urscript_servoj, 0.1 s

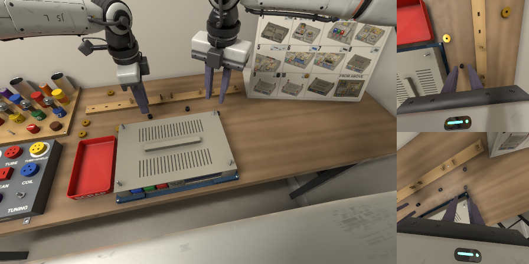R joints 101 28 -100 86 -79 86 -88, 507 -128 107, 0 0 -100, -58 -82 0, 30. L joints 105 13 -120 69 -66 72 -41, 555 93 58, 0 0 -100, 100 3 0, 30. Torso joints 325. Base. Head -10 55. Camera 141 -12 463, 56 -10 -82, -17 -99 0
servoj([1.7691, 0.4897, -1.7454, 1.5077, -1.3872, 1.5004, -1.5303]) # right
rq_move(194) # right
servoj([1.8359, 0.2261, -2.0925, 1.1967, -1.1436, 1.2620, -0.7092]) # left
rq_move(196) # left
set_torso([0.325])
set_base([0.000, 0.000, 0.0000])
set_head([-0.1729, 0.9611])

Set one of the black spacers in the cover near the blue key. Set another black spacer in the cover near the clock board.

servoj([1.7475, 0.4959, -1.7880, 1.4588, -1.4009, 1.4643, -1.7037]) # right
servoj([1.8124, 0.2220, -2.1030, 1.2207, -1.1628, 1.2249, -0.6818]) # left
